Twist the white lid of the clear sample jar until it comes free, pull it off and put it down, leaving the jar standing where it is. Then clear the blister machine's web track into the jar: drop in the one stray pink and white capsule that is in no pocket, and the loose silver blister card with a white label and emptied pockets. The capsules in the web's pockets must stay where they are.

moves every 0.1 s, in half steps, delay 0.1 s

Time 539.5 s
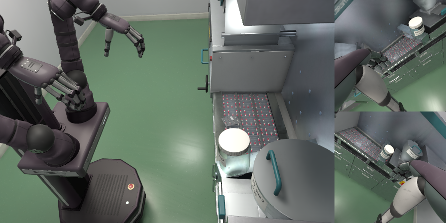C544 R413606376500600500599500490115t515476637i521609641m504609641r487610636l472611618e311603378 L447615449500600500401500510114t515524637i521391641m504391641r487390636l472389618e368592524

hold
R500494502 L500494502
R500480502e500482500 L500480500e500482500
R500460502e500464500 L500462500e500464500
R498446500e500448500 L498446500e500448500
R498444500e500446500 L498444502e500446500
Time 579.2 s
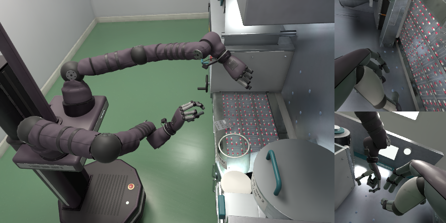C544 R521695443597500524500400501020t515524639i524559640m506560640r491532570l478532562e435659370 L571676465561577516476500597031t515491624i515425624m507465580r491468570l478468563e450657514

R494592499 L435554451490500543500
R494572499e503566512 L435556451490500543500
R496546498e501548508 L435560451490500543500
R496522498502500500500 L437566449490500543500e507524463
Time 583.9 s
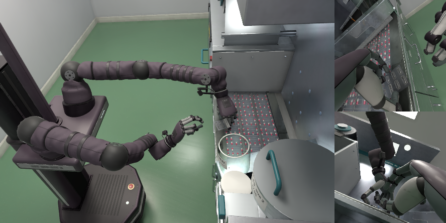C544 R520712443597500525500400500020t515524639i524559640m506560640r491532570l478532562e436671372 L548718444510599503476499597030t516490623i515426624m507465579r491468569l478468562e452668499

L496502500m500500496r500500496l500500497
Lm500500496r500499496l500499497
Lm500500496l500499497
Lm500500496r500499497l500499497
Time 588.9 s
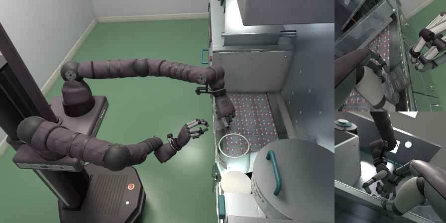C544 R526717441597500525500400500020t515524639i524559640m506560640r491532570l478532562e437676374 L546717445510599503473500596032t515492624i515424625m507465580r491468570l478468562e451669506

hold
hold
Lt500494497i500505497
hold
Li500505498
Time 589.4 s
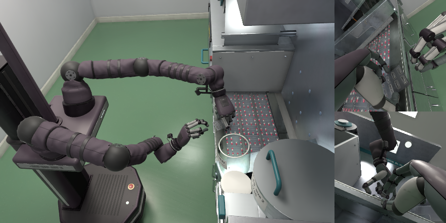C544 R526717441597500525500400500020t515524639i524559640m506560640r491532570l478532562e437676374 L546717445510599503473500596028t515488623i515427624m507465580r491468570l478468562e451669506

Lt500495500i500505500
Lt500496500i500505500
Lt500497500i500502500
Lt500499499i501503498m500500499r500500499
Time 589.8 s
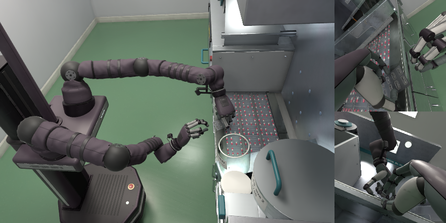C544 R526717441597500525500400500020t515524639i524559640m506560640r491532570l478532562e437676374 L546717445510599503473500596023t515485622i515431624m507465580r491468570l478468562e451669506

Lt500496499i501505497m500500496r500500496l500500497
hold
Lt500495499i500505498m500500496r500500496l500500497
Lm500500496r500499496l500499497
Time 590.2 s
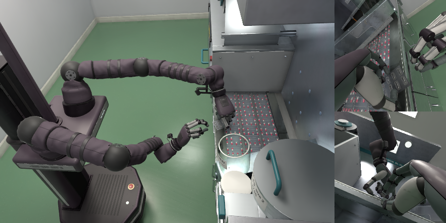C544 R526717441597500525500400500020t515524639i524559640m506560640r491532570l478532562e437676374 L546718445510599503473500596023t515485622i515431623m507465576r491468567l478468559e451669506

Lm500500496l500499497
Lm500500496r500499497l500499497
Lm500500496r500499497l500499497
R498496500 L496494498
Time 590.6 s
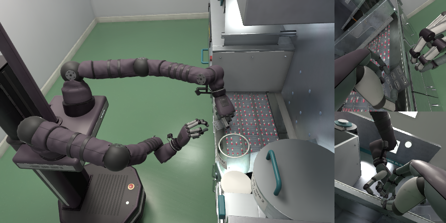C544 R526717441597500525500400500020t515524639i524559640m506560640r491532570l478532562e437676374 L546718445510599503473500596023t515485622i515431623m507465571r491467563l478467556e451669506

R498490502500496500500 L496488498m500499496r500499497l499499497
R498486502500492500500 L490484497
R500484504500490500500 L482486496r500499498l499499498
R500488502500492500500 L471492494m500499498r500498498l500499499e496512528
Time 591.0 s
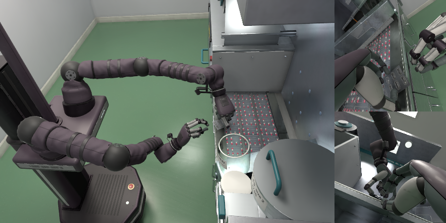C544 R526716442596500526500400500020t515524639i524559640m506560640r491532570l478532562e436675374 L546716445510599503473500596023t515485622i515431623m507464567r491466559l477466553e451668507

L467494493e493518533
L469496493e494516527
L480496496e497506514
hold
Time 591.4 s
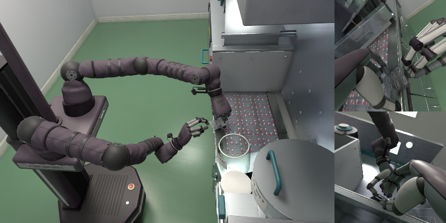C544 R526715442595500530500400500020t515524639i524559640m506560640r491532570l478532562e436673373 L541715444510599503473500596024t515485622i515431623m507463565r491464557l477465552e450671514

L496498498
hold
hold
hold
R502496502
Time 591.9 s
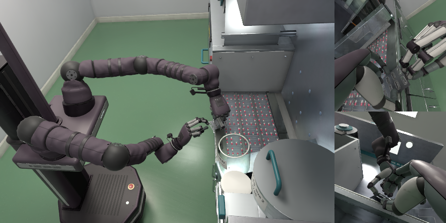C544 R526715442595500530500400500020t515524639i524559640m506560640r491532570l478532562e436673373 L540715444510599503473500596024t515485622i515431623m507463565r491464557l477465552e450670514

R508496503
R515496507
R519496506
R517496507
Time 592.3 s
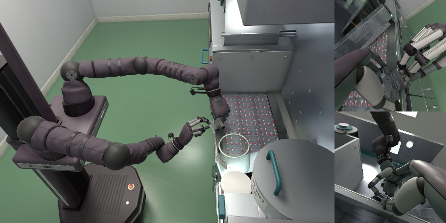C544 R529715443595500530500400500020t515524639i524559640m506560640r491532570l478532562e437674375 L540715444510599503473500596024t515485622i515431623m507463565r491464557l477465552e450670514

R512496505
R506496503
hold
hold
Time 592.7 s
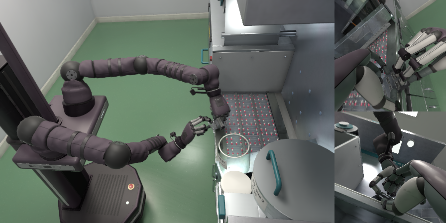C544 R531714444595500530500400500020t515524639i524559640m506560640r491532570l478532562e437674376 L540715444510599503473500596024t515485622i515431623m507463565r491464557l477465552e450670514

Rt500505500i500496500m500496500
hold
Rt500505500i500496500m500496500
Rt500504500i500495500m500496500
Rt500504500m500496500
